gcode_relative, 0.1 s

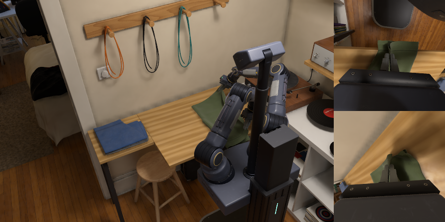R 686 -296 880, 49 29 -82, -41 -75 -52, 3. L 295 -215 854, 1 29 -96, -3 96 29, 4. Base. Camera -844 770 2173, 73 -30 -62, -45 -89 -9

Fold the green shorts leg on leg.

T1 G91 G1 X-0.2 Y-5.7 Z-9.8 A2.4 B0.5 C-1.3 S0.3
T2 G91 G1 X-0.1 Y-2.6 Z-6.1 A1.6 B0.2 C-0.2 S5.9
